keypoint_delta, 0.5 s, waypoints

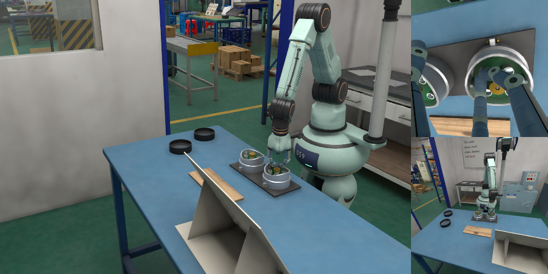R 282 671 1291, 3 99 17, -19 17 -97, 50, tips 0 -85 146, 5 5 146, -5 5 146. Base. Camera 749, 0 39 92, 100 0 0

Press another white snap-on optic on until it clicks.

R502486493569500450487500514t500500500i500498499m500498499 B500500500
